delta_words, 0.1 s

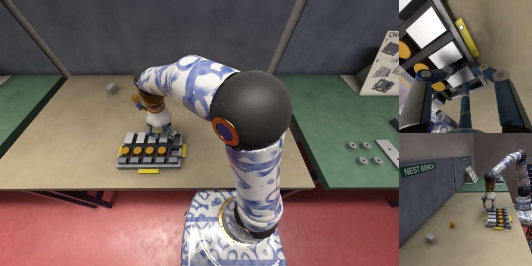R -147 504 347, -1 100 -3, 86 3 51, 31, tips 0 -25 146, 19 10 146, -21 12 146. Base. Head 0 55. Camera 1416, 0 82 57, 100 0 0

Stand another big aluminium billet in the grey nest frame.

R left 1 close 2t500499500i501500500m499500500 B500500500 E499500
